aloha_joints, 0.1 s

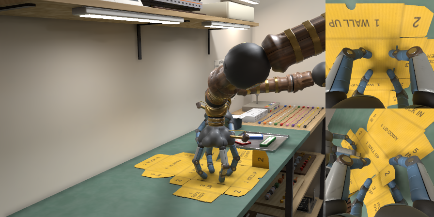R joints 37 54 -75 62 93 -72 103, 795 -126 67, 0 67 -74, -1 -74 -67, 80, tips 0 -50 179, 49 0 179, 0 50 179, -49 0 179. L joints 27 69 -104 84 70 -75 17, 690 69 19, 0 1 -100, -70 71 1, 73, tips 0 48 178, 44 0 177, 0 -45 177, -45 1 177. Torso joints 479. Base. Camera 202 1202 472, 52 -84 -17, -85 -53 -3
[0.477, 1.207, -1.819, 1.464, 1.214, -1.310, 0.291, 0.38, 0.000, 0.048, 0.178, 0.044, 0.000, 0.177, 0.000, -0.045, 0.177, -0.045, 0.001, 0.177, 0.652, 0.949, -1.313, 1.079, 1.622, -1.248, 1.798, 0.41, 0.000, -0.050, 0.179, 0.049, 0.000, 0.179, 0.000, 0.050, 0.179, -0.049, 0.000, 0.179, 0.479, 0.000, 0.000, 0.000]

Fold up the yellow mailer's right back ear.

[0.480, 1.196, -1.827, 1.458, 1.202, -1.290, 0.284, 0.40, 0.000, 0.049, 0.179, 0.049, 0.000, 0.179, 0.000, -0.049, 0.178, -0.049, 0.000, 0.179, 0.645, 0.960, -1.311, 1.120, 1.640, -1.244, 1.843, 0.41, 0.000, -0.050, 0.179, 0.050, 0.000, 0.179, 0.000, 0.049, 0.178, -0.050, 0.000, 0.179, 0.477, 0.000, 0.000, 0.001]
